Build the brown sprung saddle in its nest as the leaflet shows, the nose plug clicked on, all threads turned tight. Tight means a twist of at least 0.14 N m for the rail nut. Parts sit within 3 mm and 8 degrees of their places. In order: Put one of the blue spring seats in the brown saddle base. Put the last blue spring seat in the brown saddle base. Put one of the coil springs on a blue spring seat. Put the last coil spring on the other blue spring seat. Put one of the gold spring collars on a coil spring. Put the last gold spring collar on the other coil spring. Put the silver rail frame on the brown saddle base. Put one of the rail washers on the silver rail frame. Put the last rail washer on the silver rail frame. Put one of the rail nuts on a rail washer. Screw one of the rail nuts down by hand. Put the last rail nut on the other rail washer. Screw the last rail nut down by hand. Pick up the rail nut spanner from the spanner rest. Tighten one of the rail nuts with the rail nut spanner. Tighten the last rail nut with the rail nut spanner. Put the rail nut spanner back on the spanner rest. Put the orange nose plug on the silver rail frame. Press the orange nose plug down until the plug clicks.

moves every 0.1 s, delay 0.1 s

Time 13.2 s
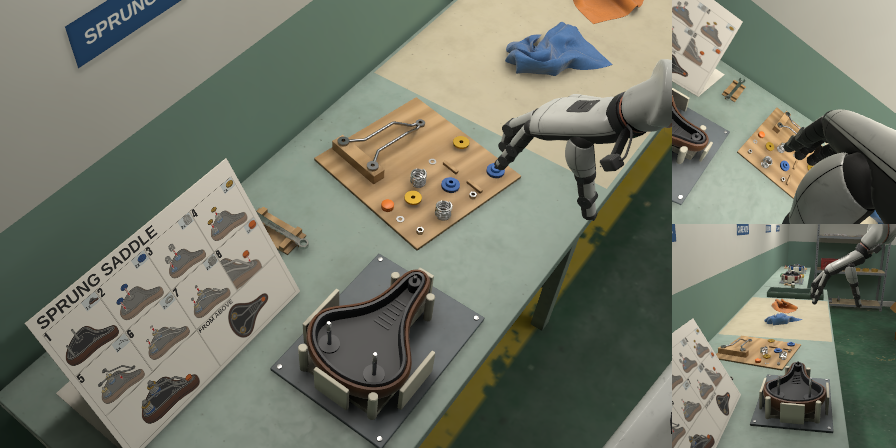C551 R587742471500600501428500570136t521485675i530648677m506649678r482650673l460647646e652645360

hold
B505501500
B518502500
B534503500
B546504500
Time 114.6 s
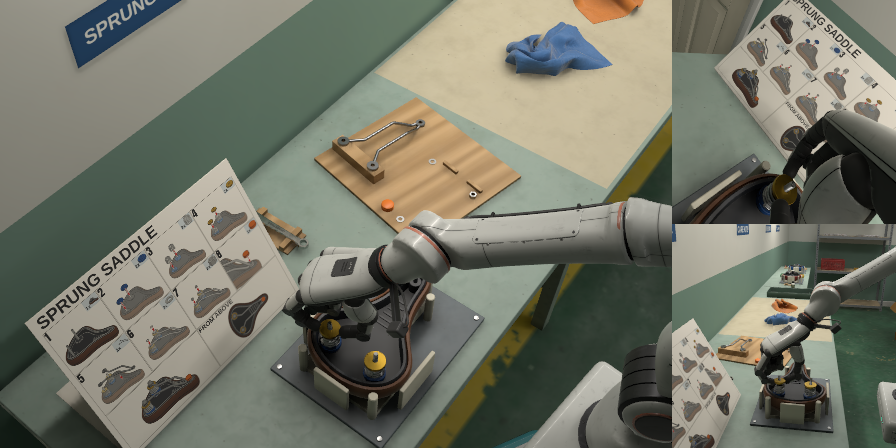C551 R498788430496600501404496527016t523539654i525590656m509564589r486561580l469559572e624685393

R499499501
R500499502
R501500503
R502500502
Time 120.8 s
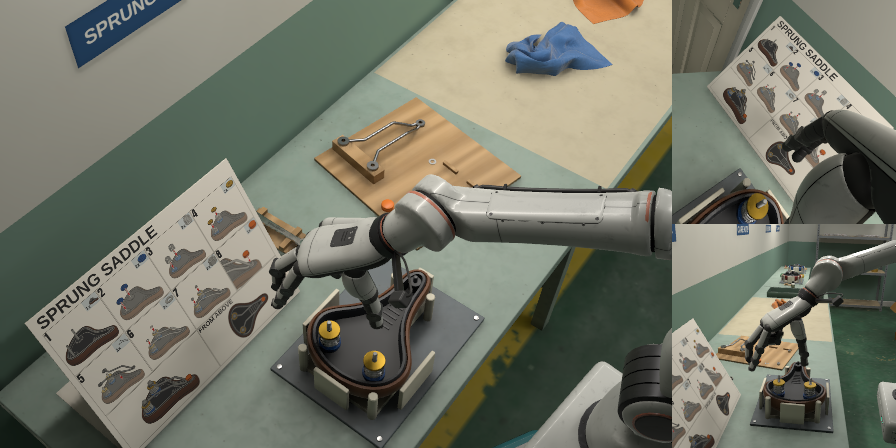C551 R498770430496600501404495527136t522485675i533648677m509647678r486558593l470555585e630685391

R501500504t500511502i500492501m500494500
R503501512t500517502i500486501m500488500
R506502523500501500500t500516501i500487500m500488500
R509503534500503500500t499511500i500489500m500488500
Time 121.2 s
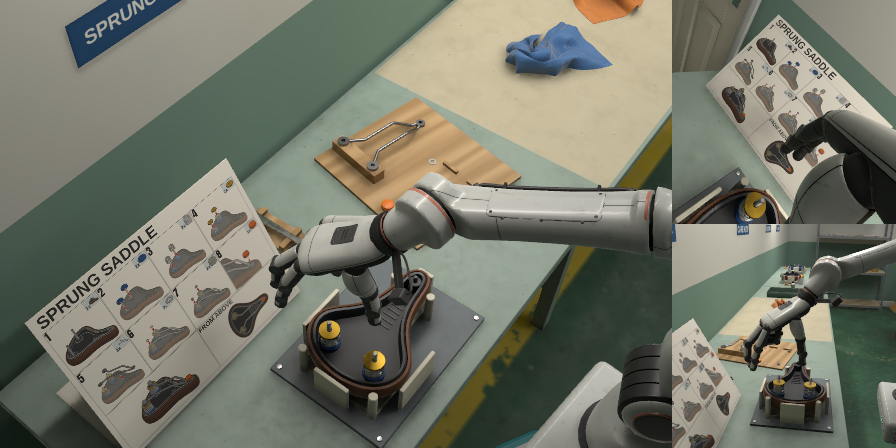C551 R498770433496600501404495527125t522495677i533639678m509642678r486558593l470555585e629685391

R511504544500504500500t499510500i500488500m500488500
R512505550500506500500t500512500i500487500m500488500
R512505553500508499500t500511500i500488500m500488500
R512505554500509499500t500509500i500488500m500488500
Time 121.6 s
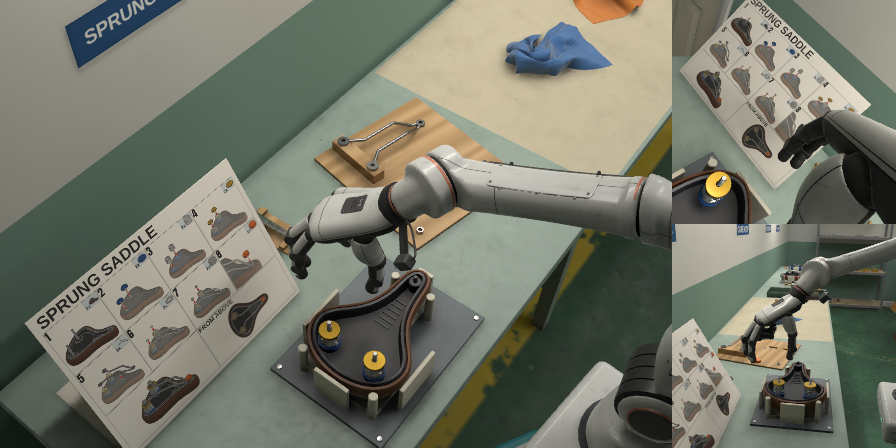C551 R503773453496600501406496534090t521512677i533621678m509625678r486558593l470555585e623685394

R512506553501509499500t500509500i500490500m500488500
R513506553501508499500t500508500i500495500m500495500
R513505554501508499500t500502500i500497500m500495500
R513505553501509500500t500502500m500496500
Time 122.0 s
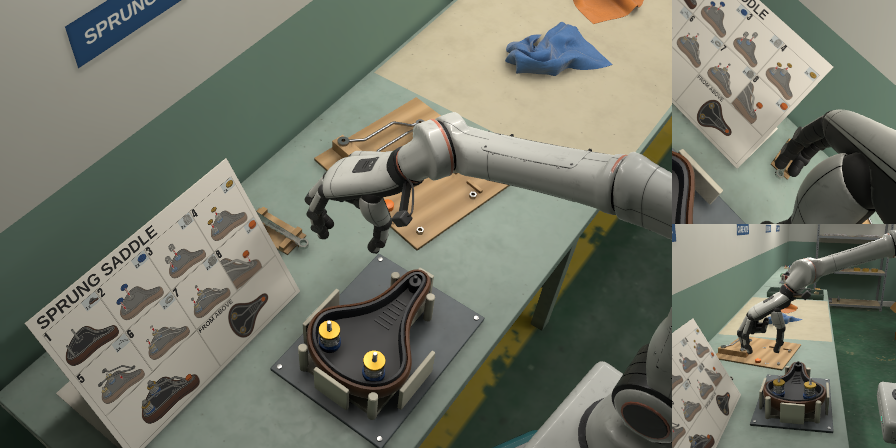C551 R509775477498600500411498546068t521523677i533611678m509613678r486558593l470555585e616686400

R512505553501509500500i500497500m500497500l500500499
R512505553501509499500t500501500i500499500l500501500
R512505553501509499500t500501500l500500501
R512506554501509499500i500501500l500500501
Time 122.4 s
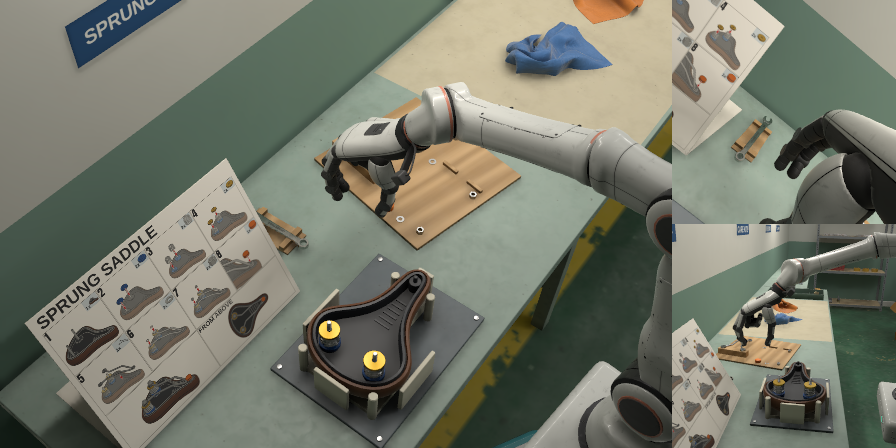C551 R514778500498600500418499557064t521523677i533608678m509609678r486558593l470556584e610688411

R512505554501509499500
R512505553501509500500
R512505552502508500500
R513505553502508499500
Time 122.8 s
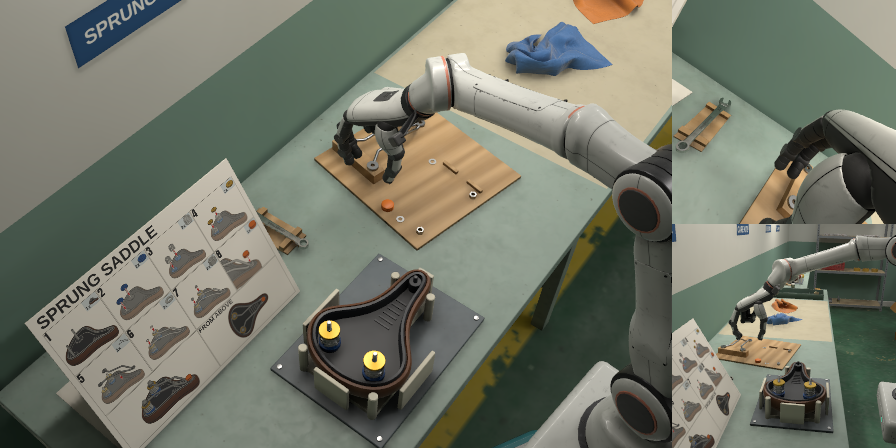C551 R520781524499600499426500567064t521524677i533609678m509609678r486558594l469555585e604693424

R512505553501509499500
R512505553501508500500
R511506550501506500500
R511508547502504500500
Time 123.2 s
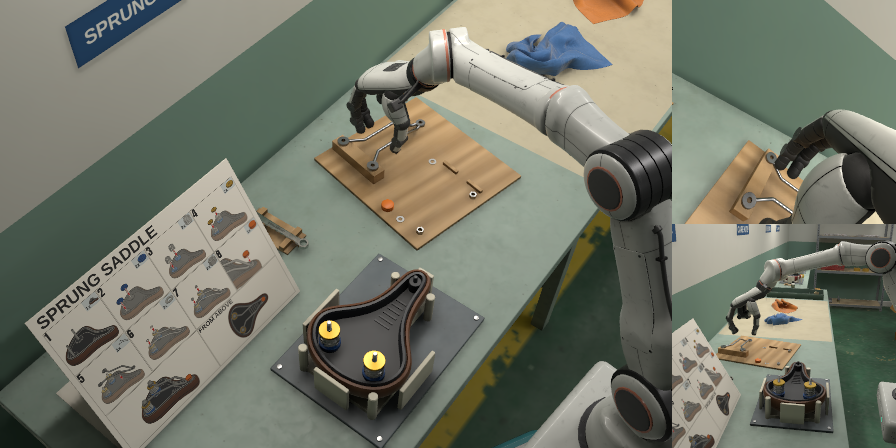C551 R526783547500600499434501575064t521524677i533609678m509609678r486558594l469555585e600702439

R508511537
R504513521
R501511509
R500505501
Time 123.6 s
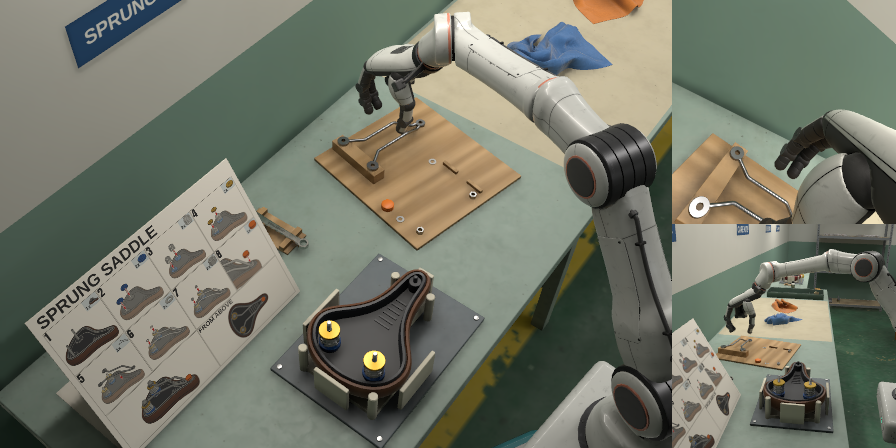C551 R529789561500600499436501577064t521524677i533609678m509609678r486558594l469555585e598708447

hold
hold
R499499499
hold
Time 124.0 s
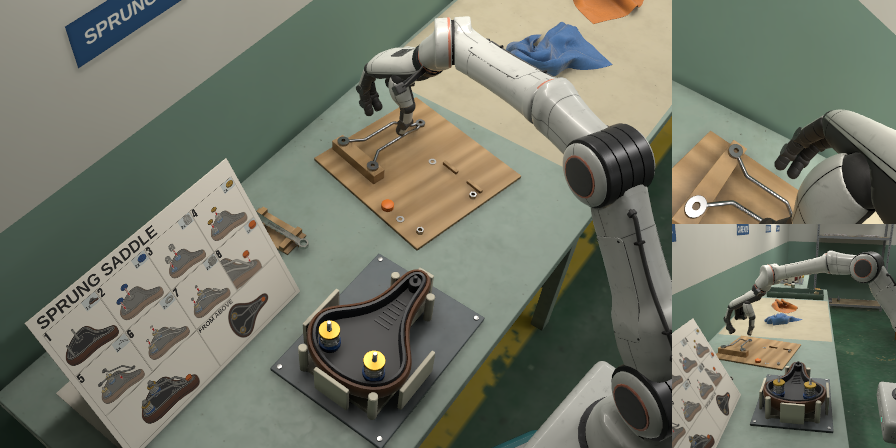C551 R529790561500600500436500577064t521524677i533609678m509609678r486558594l469555585e598708447

hold
R499499499
hold
hold
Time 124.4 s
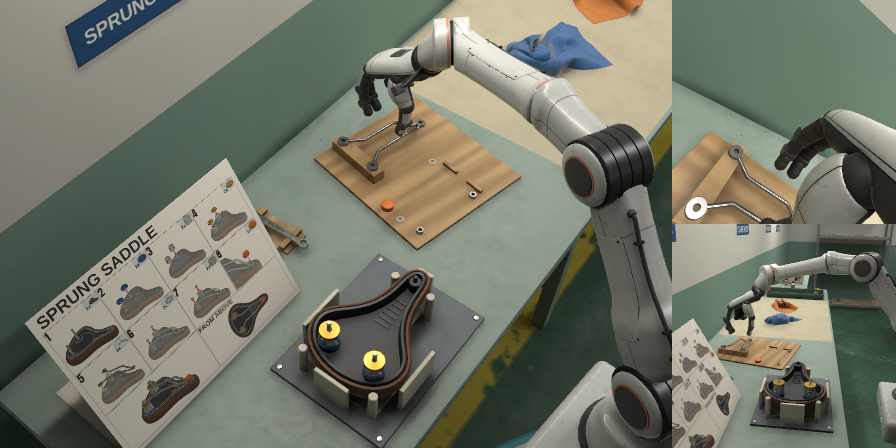C551 R528790561500600500436500577064t521524677i533609678m509609678r486558594l469555585e598708447

hold
R501503499
R501508498
R501515498
R501518499
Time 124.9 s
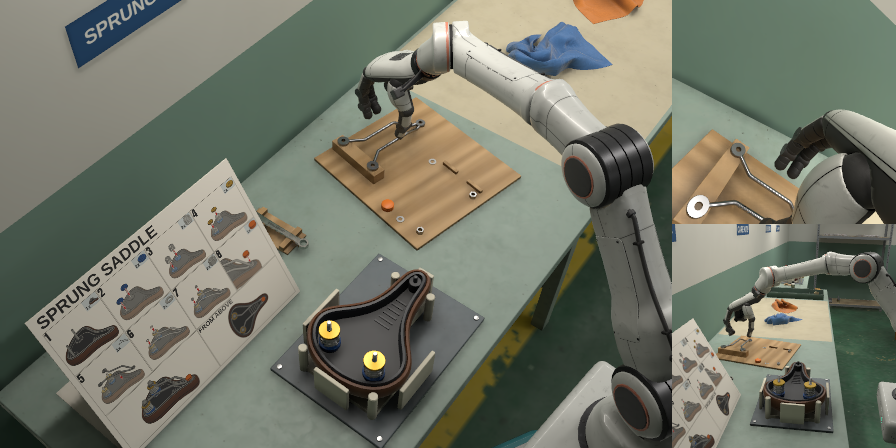C551 R529794561500600500436500577064t521524677i533609678m509609678r486558594l469555585e598708447

R501519499
R501516499
R501512499
R501507499
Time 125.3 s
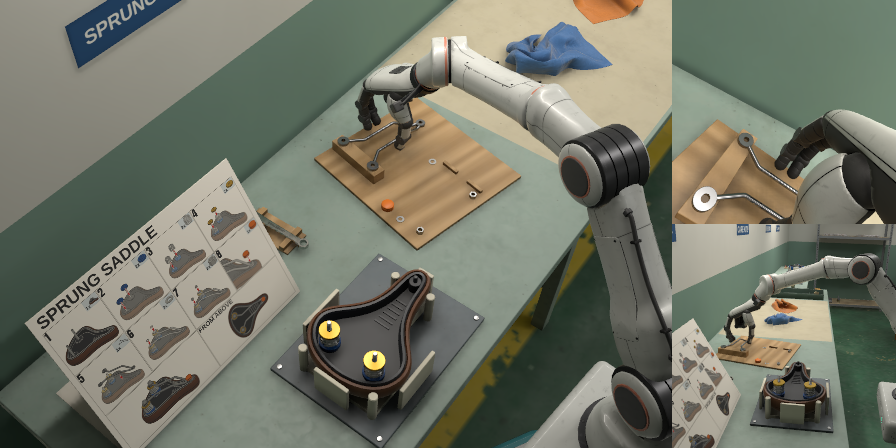C551 R529801561500600500436500577064t521524677i533609678m509609678r486558594l469555585e597710448

R501503499
hold
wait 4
R501498499
hold
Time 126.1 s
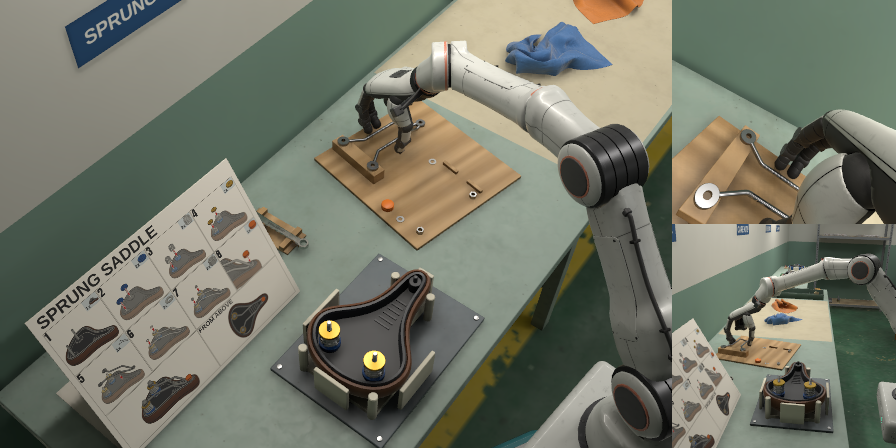C551 R529802561500600500436500577064t521524677i533609678m509609678r486558594l469555585e597710448

hold
hold
Rt500503500i500497500m500497500
Rt500505500i500495500m500495500
Rt500505500i500495500m500495500
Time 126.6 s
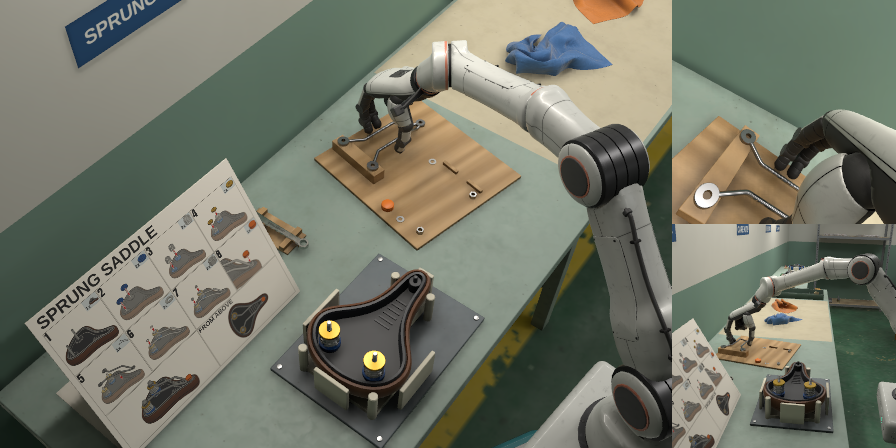C551 R529802561500600500436500577059t521526677i533606678m509607678r486558594l469555585e597709448

Rt500505500i500495500m500495500
Rt500505500i500495500m500495500
Rt500505500i500495500m500495500
Rt500505500i500495500m500495500
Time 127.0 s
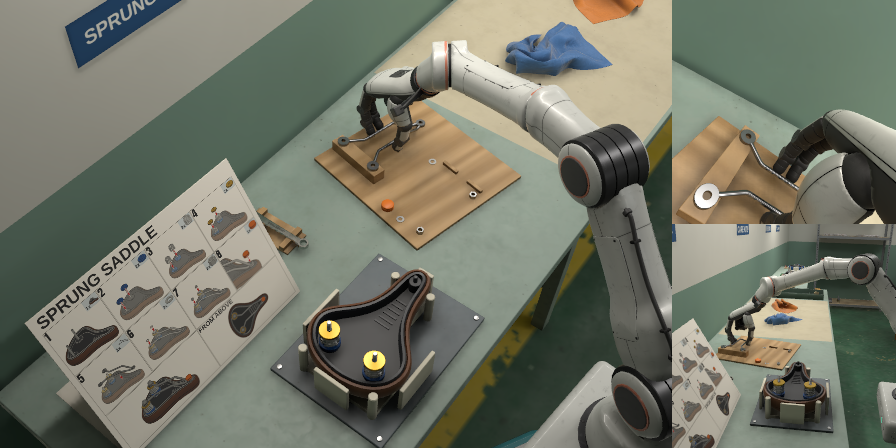C551 R529802561500600500436500577048t521532677i533601678m509601678r486558594l469555585e597709448

Rt500503499i500499500m500499500l501500499
Rt500509498i500497499m500497499r500500498l501500497
Rt501515497i499495499m500495498r500500496l501501496
Rt501515497i499493499m500494498r500500496l501501496
Rt501516497i499492499m500492498r500500496l501501496
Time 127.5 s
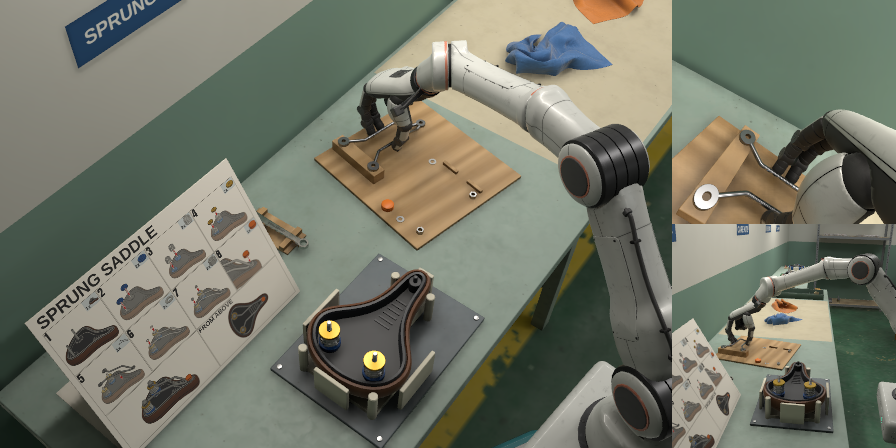C551 R529802561500600500436500577045t521533677i533600678m509600678r486557591l470556582e597709448

Ri499491498r500500496l501501497
Rr500501496l500501497
Rr500501496l500501497
R501497499
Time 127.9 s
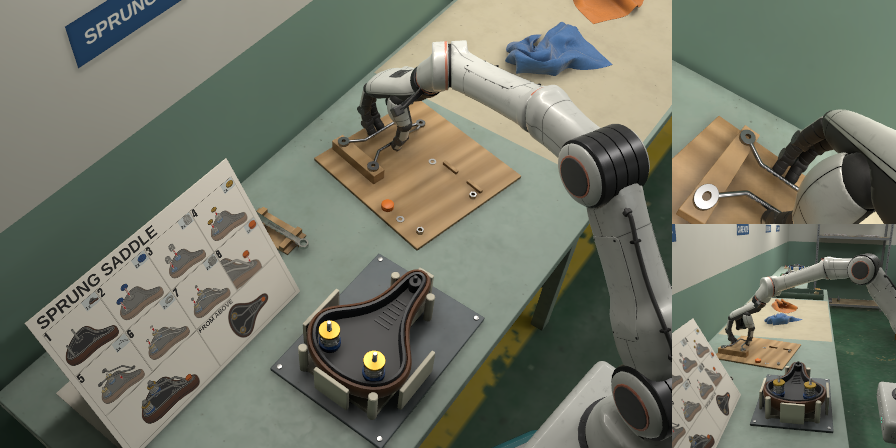C551 R529802561500600500436500577045t521533677i533599678m509599678r486558586l470557577e597709448

R501491499r499501496l500501497
R500483499
R500472500i500493499r499501497l500501497
R500463500r500502498
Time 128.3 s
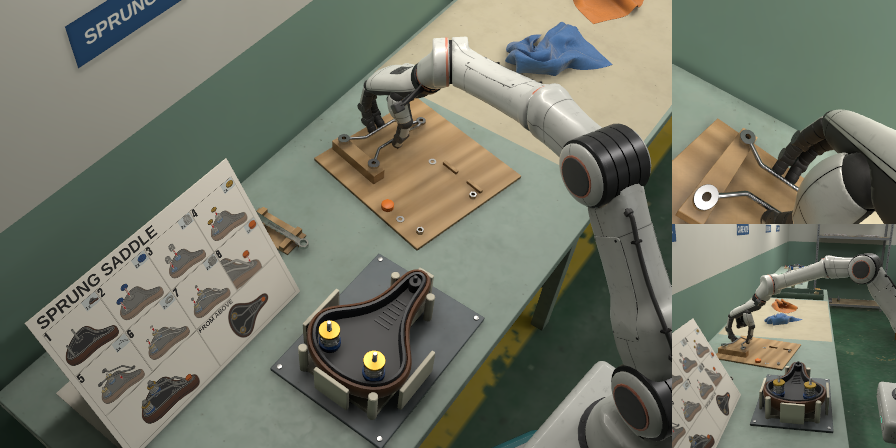C551 R529799561500600500436500577045t521533677i533599678m509599678r486559582l469559574e598709448

R501454499
R501449497
R500449489
R499455478
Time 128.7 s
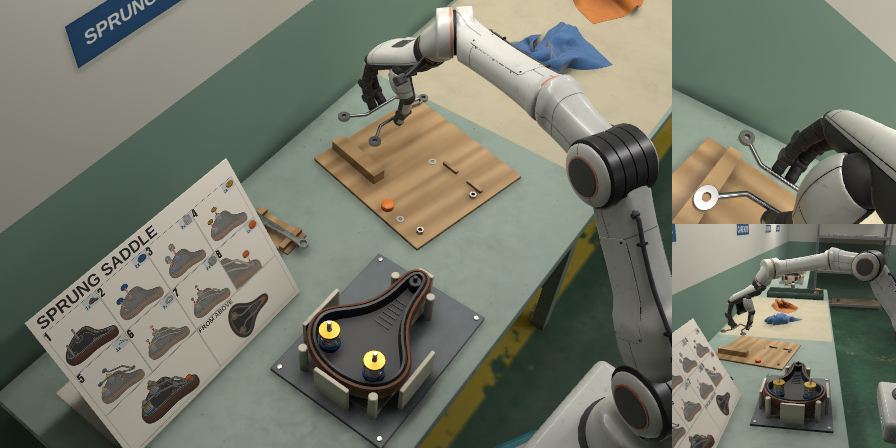C551 R529778560500600501436499577045t521533677i534599678m509599678r486560580l469559572e599705443

R498470463499499500500
R498485452499498500500
R497494447500497499500
R497496446499497499500
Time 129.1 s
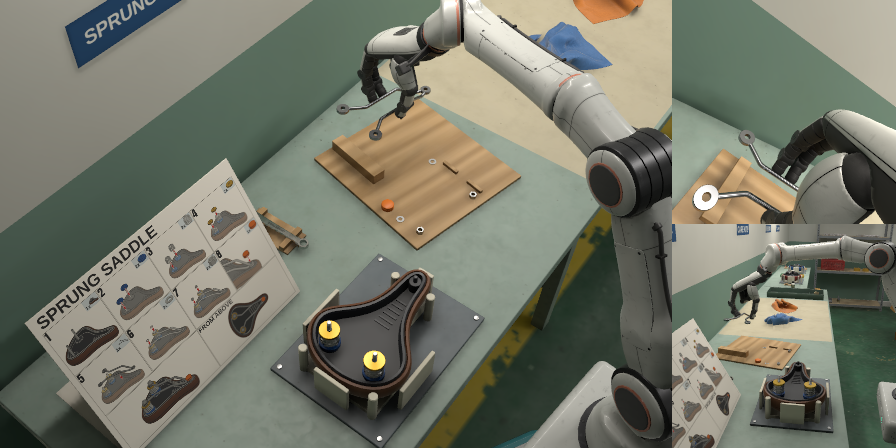C551 R528767543500600501435499576045t521533677i534599678m509599678r486560580l469559572e604694428

R497497446499497500500
R497498447499497500500
R497498447499497500500
R497498447499497499500
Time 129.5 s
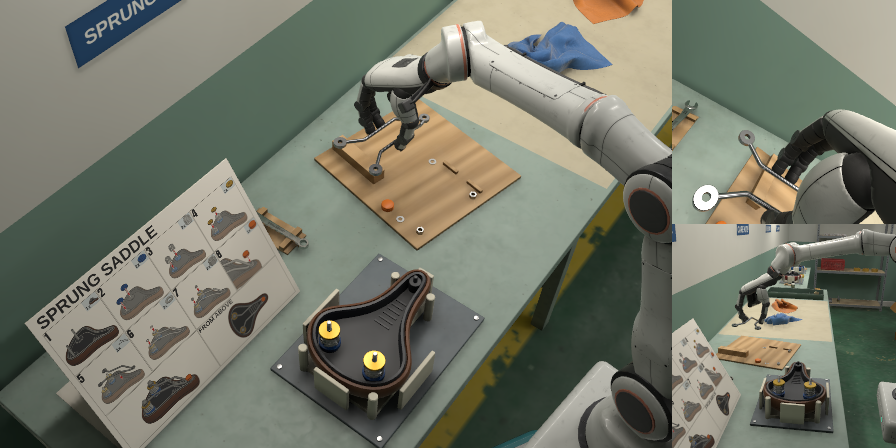C551 R526766520500600501432499573045t521533677i534599678m509599678r486560580l469559572e611688411

R498497446498497499500
R497497446498497500500
R497498447499497500500t502516497i499492498r499501499
R498498447499497499500
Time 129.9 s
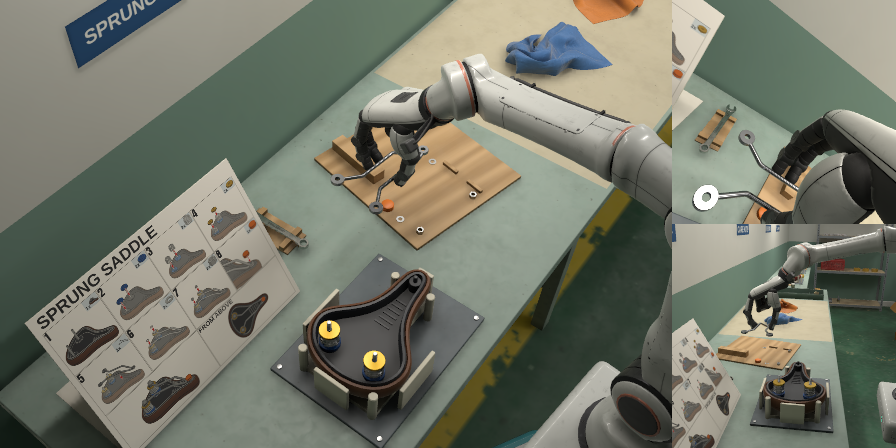C551 R524765499500600501429499570045t521533677i534599678m509599678r486560580l469559572e618686401

R498497446499497499500
R497497446499497500500
R497498446498497500500
R497498448498497499500
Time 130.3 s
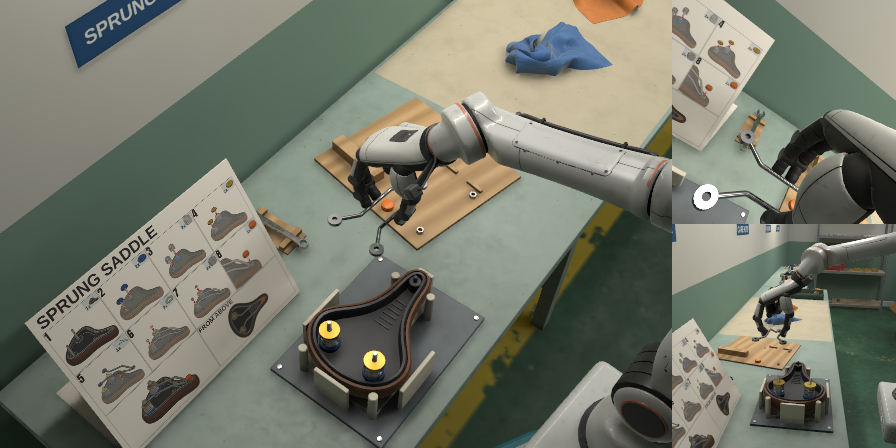C551 R523765476500600502426499567045t522533677i534599678m509599678r485561580l469559572e628685389

R497498447499497499500
R497498448499497500500
R497503450
R497509453
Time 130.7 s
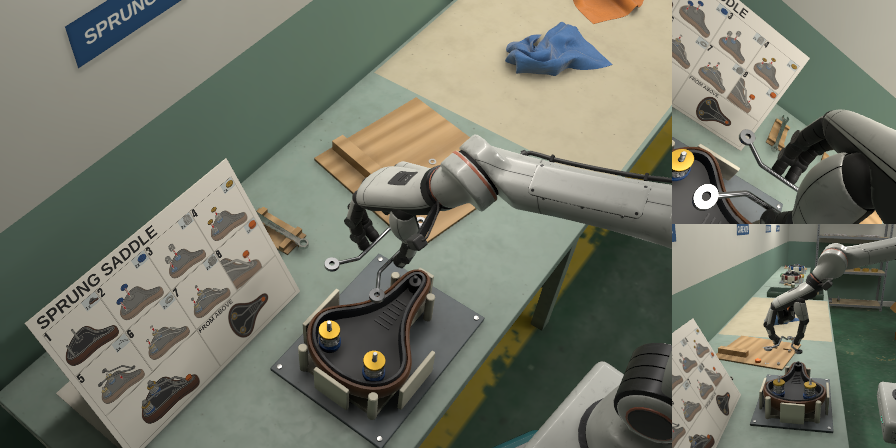C551 R521764453500600501424499564045t522533677i534599678m509599678r485561580l469559572e640687384

R498519467498499499500
R499525482
R499523493498499500500
R500515498
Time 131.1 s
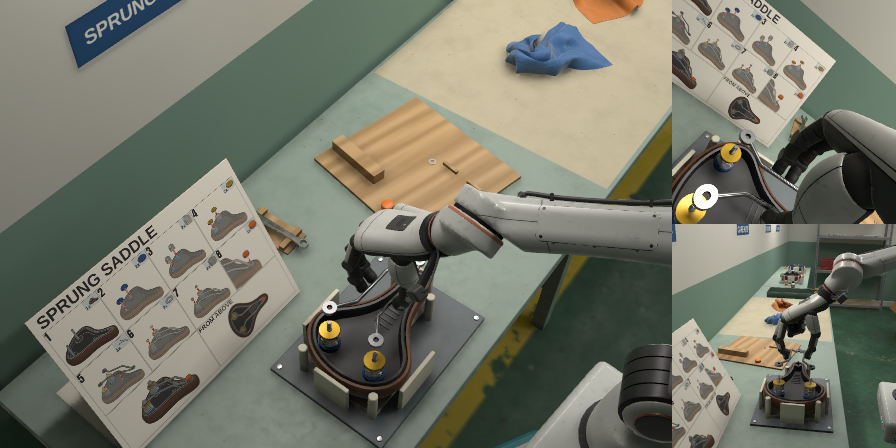C551 R520773437501600500423500563045t522533677i534599678m509599678r485561580l469559572e644688386

R501506500
R501502501
R500499501
hold
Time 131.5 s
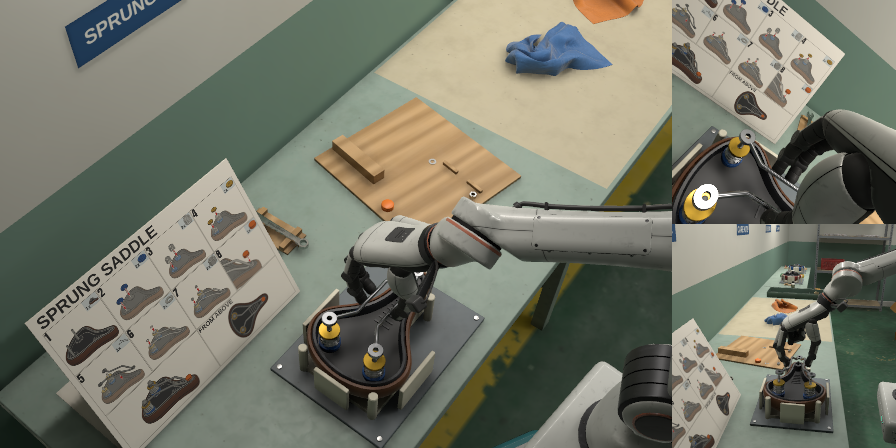C551 R520776437500600500422501563045t522533677i534599678m509599678r485561580l469559572e643688386

hold
hold
R501499501
R501500502
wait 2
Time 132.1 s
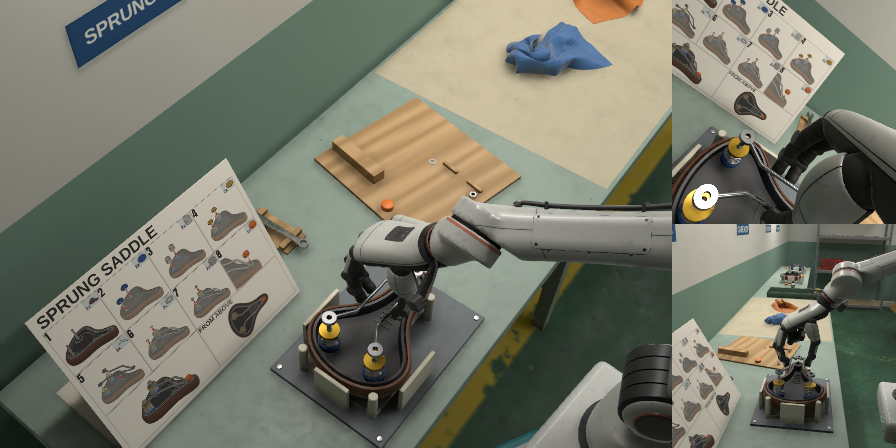C551 R520776438500600500422501563045t522533677i534599678m509599678r485561580l469559572e643687386

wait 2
R500501500
R500502500
R501503500
R501504500
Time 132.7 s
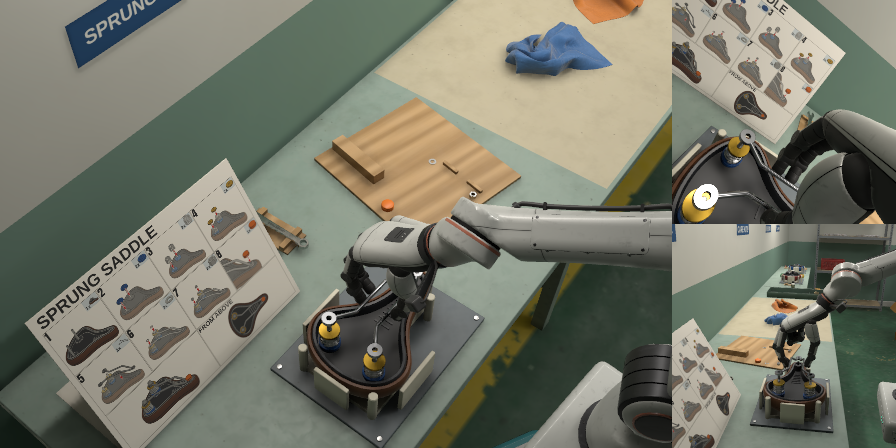C551 R520777438500600500422500563045t522533677i534599678m509599678r485561580l469559572e643687386

R501504500
R500504501
R500504501
R501504500
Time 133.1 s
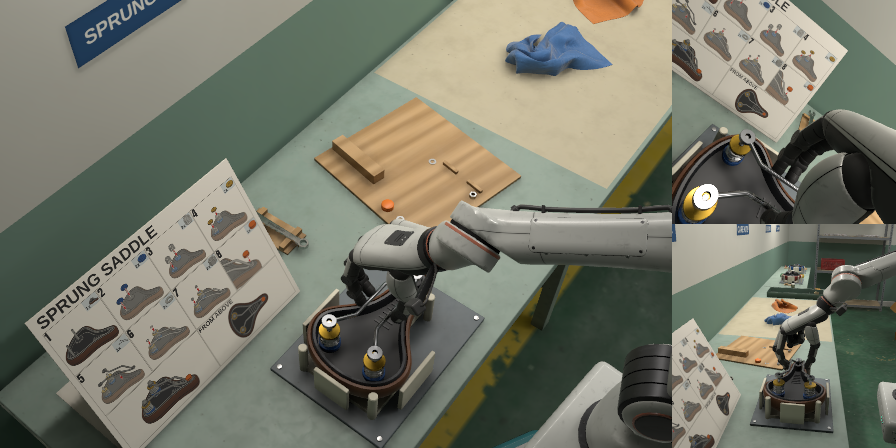C551 R520779438500600500422500563045t522533677i534599678m509599678r485561580l469559572e642687386

R501504500
R501504500
R501504500
R500504500
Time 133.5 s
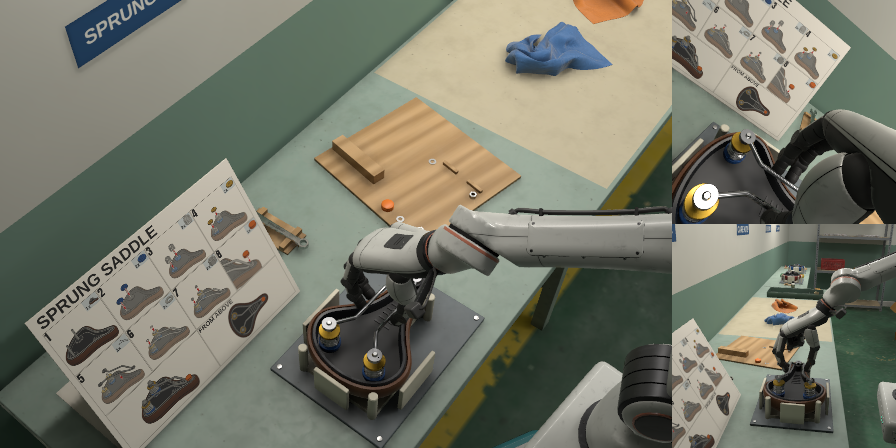C551 R520781438500600499422501563045t522533677i534599678m509599678r485561580l469559572e642687387

R500504500
R501503501
hold
hold
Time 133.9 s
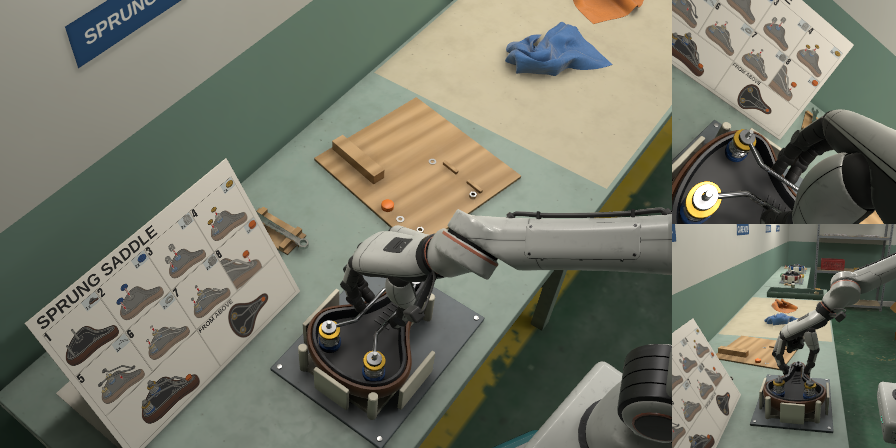C551 R519783438500600500422501563045t522533677i534599678m509599678r485561580l469559572e641687387

hold
Rt501508499i499496500m500496499
Rt501500500i500500501m500499500
Rt500499500i500501500m500501500
Rt500499500i500502499m500502500
Rt500498500i500502499m500502500
Rt500498500i500503500m500503500
Rt500496500i500504500m500504500r500498505l501498504
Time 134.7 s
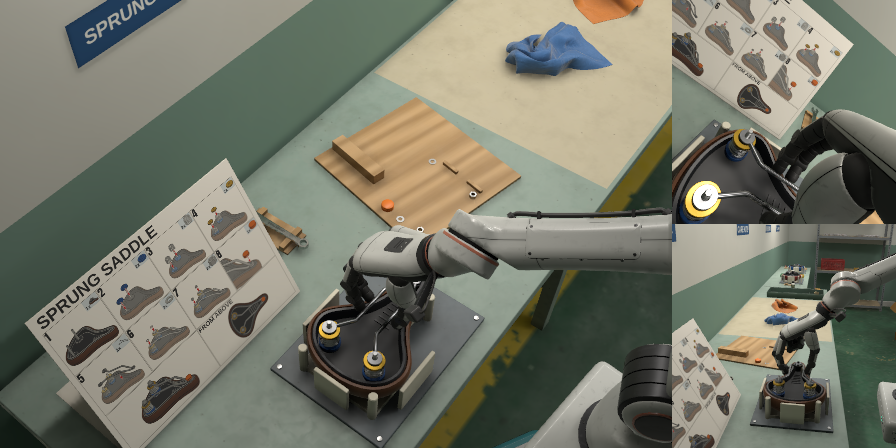C551 R520783438500600500422501563050t522530677i534601678m509602678r485561580l469559572e641687387

Rt500497500l500498504
Rt500499500r501496506l501497508
Rr500498507l500499505
Rr500499506l501500504
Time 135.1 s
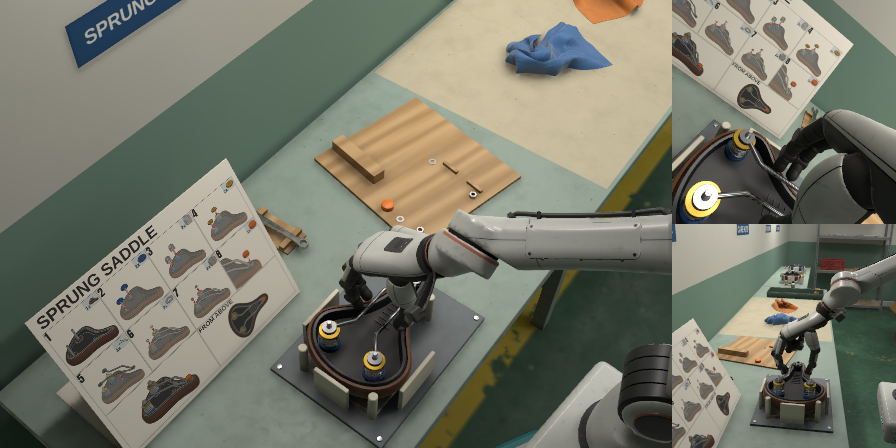C551 R520783438500600500422501563056t522527677i534605678m509605678r486557586l469556579e641687387

Rr500501505l501500502
Rr500500503l501500502
Rr500500503l500500502
Rl500500502
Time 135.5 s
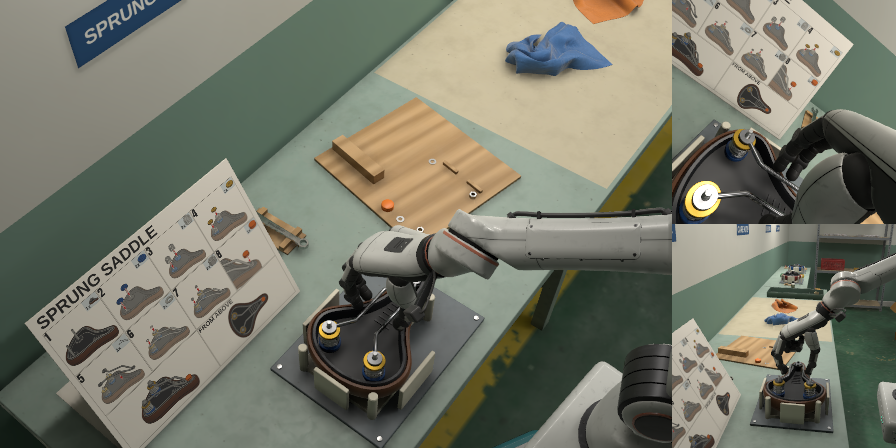C551 R520783438500600500422501563056t522528677i534605678m509605678r486557593l469556583e641687387

R500497500
R500491500l501499501
R501484500
R501477500
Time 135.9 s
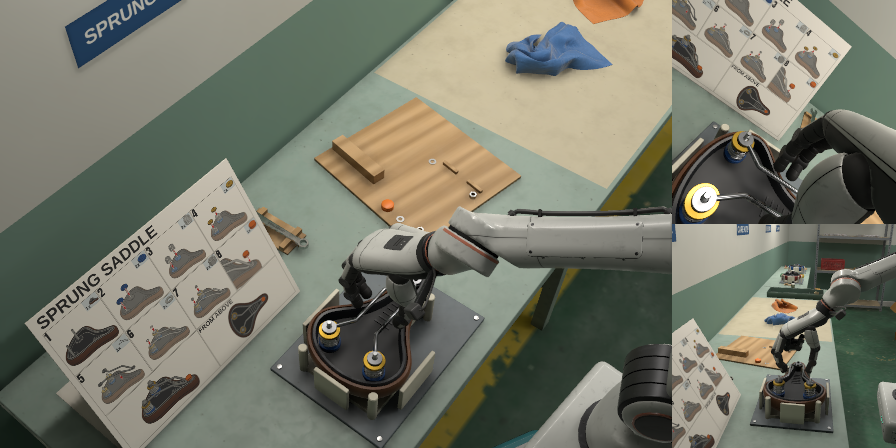C551 R520779438500600500422500563056t522528677i534605678m509605678r486557594l470555584e642687386

R501475500
R500477500
R500485500
R500493501
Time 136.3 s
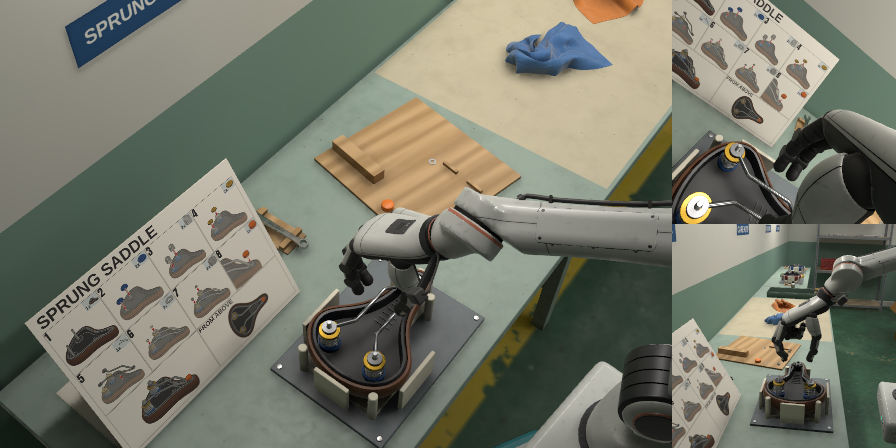C551 R520770438500600500422500563056t522528677i534605678m509605678r486557594l470555584e644688386

R501499501
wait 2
Rt499499500i499502501m500499499
Rt499490502i497513503m499486492
Rt499476502i494528502m498469471
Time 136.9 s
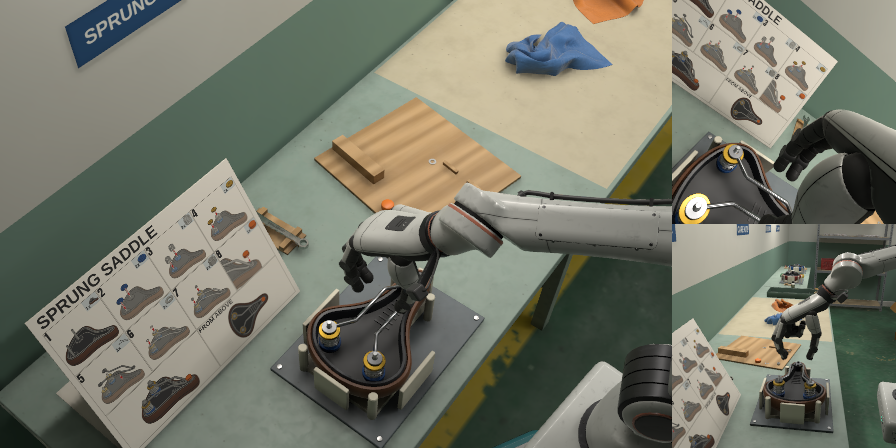C551 R520770438500600500422500563059t521525678i533610680m509601676r486557594l470555584e644688386

Rt500464499i492530499m499461445
Rt501472498i492524497m501474440
Rt501481496i494516496m502491463
Rm501499486
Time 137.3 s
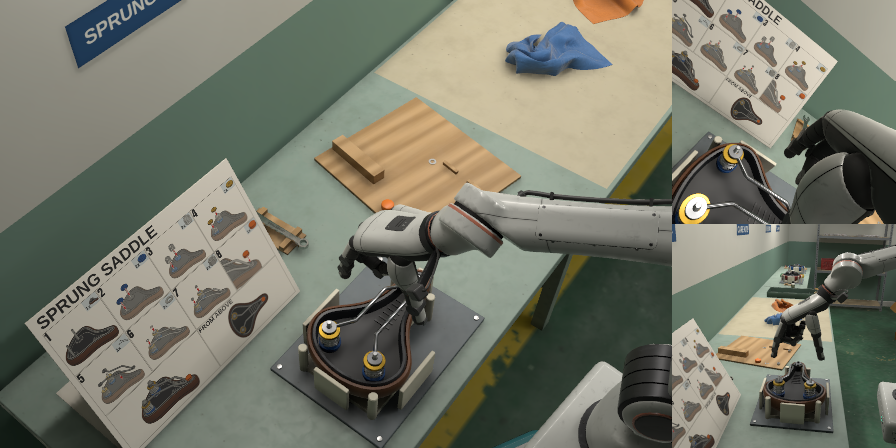C551 R520770438500600500422500563094t522488676i523645678m509562610r486557594l470555584e644688386

Rm500500496
hold
R501500502t499509501i499495501
R502501507t500515502i500489502
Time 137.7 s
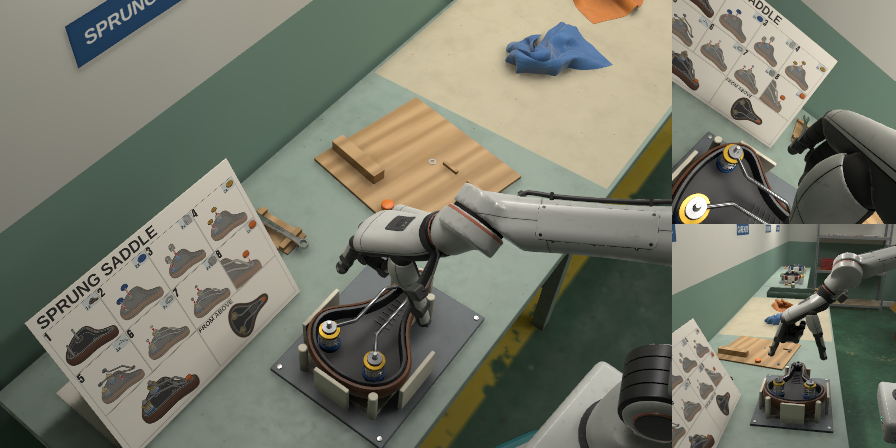C551 R520770438500600500422500563096t522487676i522647677m509562606r486557594l470555584e644688386

R504502513t500516501i500489501
R506503518500501500500t500512500i500488500
R508504524500503500500t500510500i500488500
R509506529501505501500t500512500i500488500
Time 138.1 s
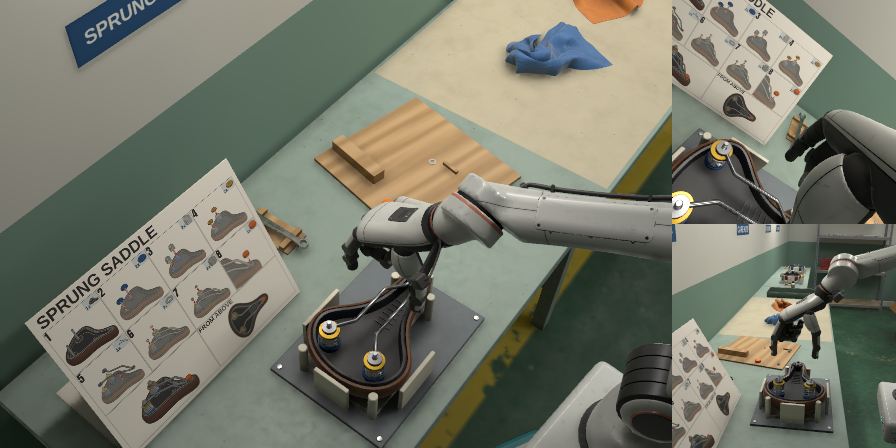C551 R522772446500600499424501565069t522505677i522630678m509562606r486557594l470555584e642687384

R510506533501506501500t500513500i500487500
R511506534501507500500t500510500i500488500
R512507536501509500500t500508497i500488493
R512507536501509500500t500508491i500488486
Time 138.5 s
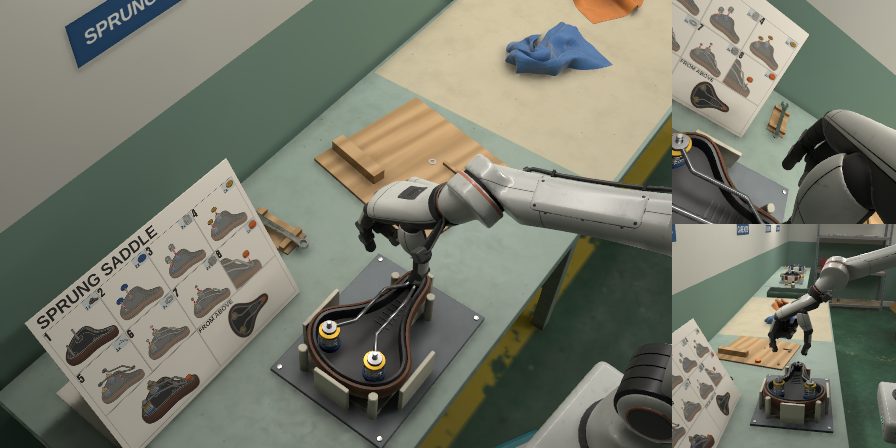C551 R527775460500600500431500572046t522519676i522613676m509562606r486557594l470555584e637687384

R511506536502509500500t500510484i501488480
R511506535502509501500t500506487i502490486
R511507536502509501500t501503491i502490493
R511507536502510500500t502507493i502490499
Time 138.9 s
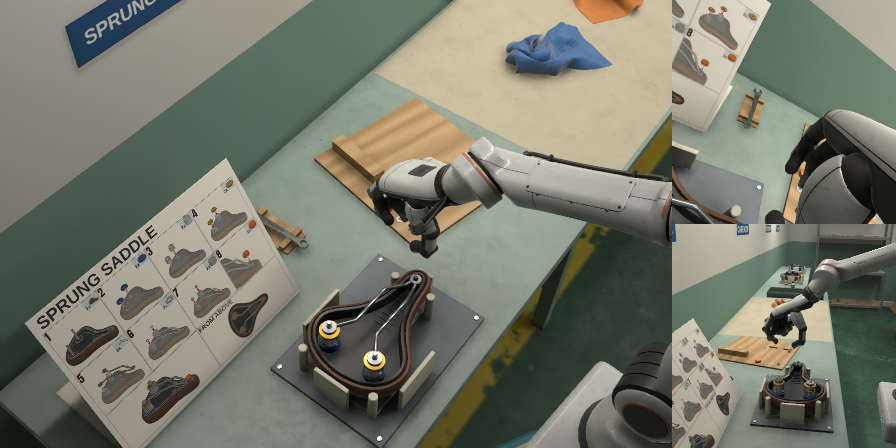C551 R531778476498600500441499581029t522529660i524597657m509562606r486557594l470555584e631686387

R511506535502509500500t502512494i501490500
R511506536502509500500i500495500
R511506535502509500500t501507499i500496500
R511506536502509500500t500502500
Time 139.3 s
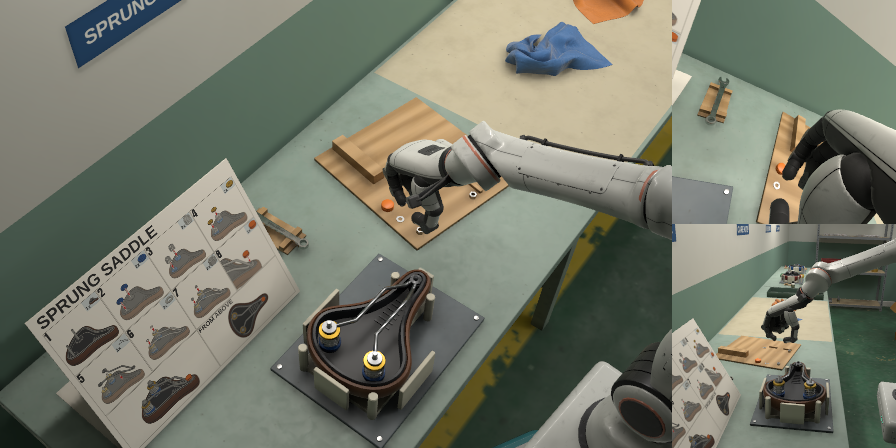C551 R536781490499600501451498587014t524540655i525589657m509562605r486557594l470555584e626685391

R511506536502509500500t500501500
R510506535502509500500t500502500
R511506535502510500500t500504500
R511506536502510500500t500502499i500497499m500500499r500500499
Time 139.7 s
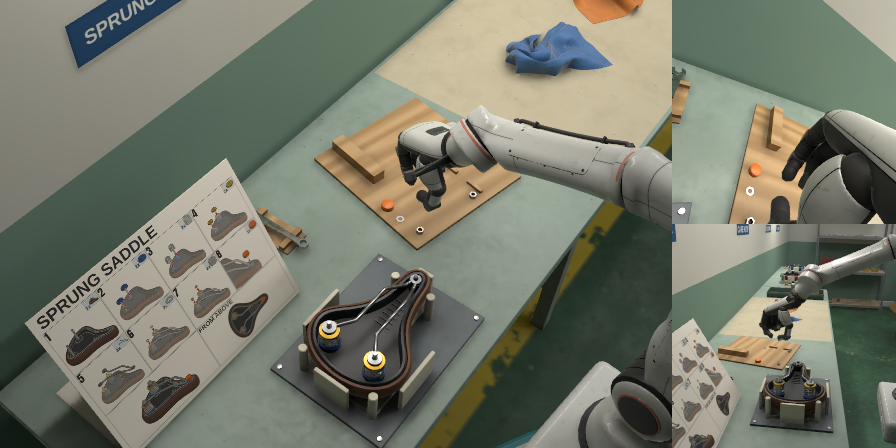C551 R540784505498600502463497593010t524543655i525588657m509562605r486557594l470555584e620685398

R511506536502509500500t500502500i500499500m500501500r500501500
R510506535502509500500t500501499i500498499m500501500r500500499
R510506535502509500500t500501501i500501500m500500501r500500501
R511506536502509500500t500501500
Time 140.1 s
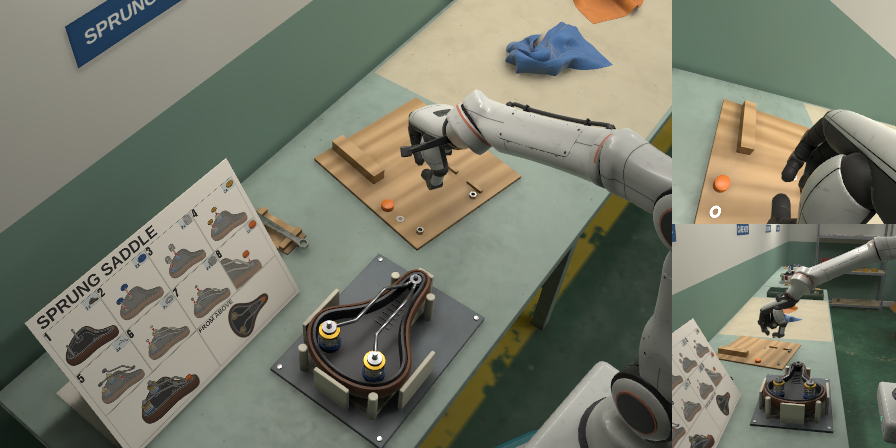C551 R545787521499600503477496597007t524546654i525586657m509562605r486557593l470555584e614687407

R511505535502509500500
R511505535503508500500
R510506534502506500500
R509507533502505500500
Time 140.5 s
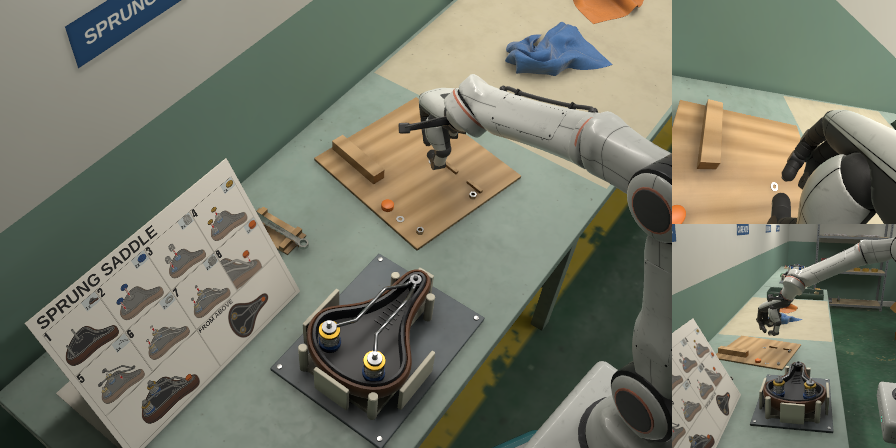C551 R551790538499600504489495599007t524546654i525587657m509562606r486557594l470555584e609690419

R508509530
R507510523
R505510515
R502510507501501500500
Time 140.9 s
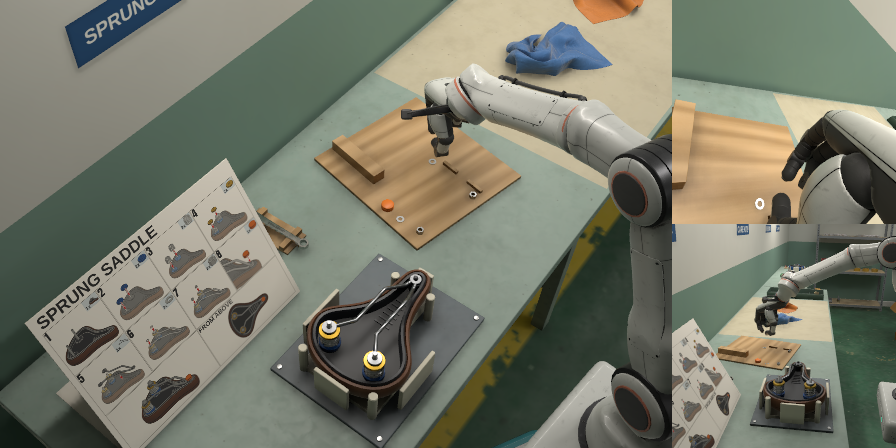C551 R554795549499600505492495600007t524546654i525587657m509562606r486557594l470555584e606694427

R500507501
R500502499
hold
hold
